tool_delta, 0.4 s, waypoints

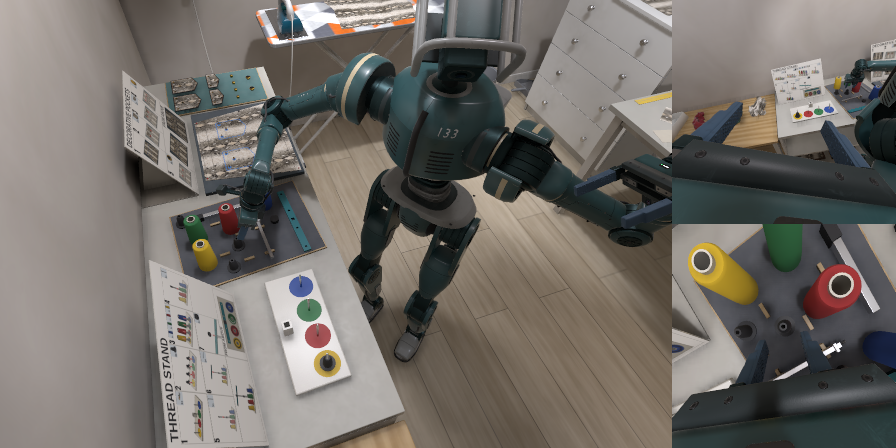R -269 984 748, -35 94 -3, -7 1 100, 46. L 472 530 464, -91 33 -26, -13 38 92, 110. Base. Camera 1080, 1 79 62, 100 -1 0

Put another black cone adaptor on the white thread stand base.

R500500565499500499500 L500500500 B500500500
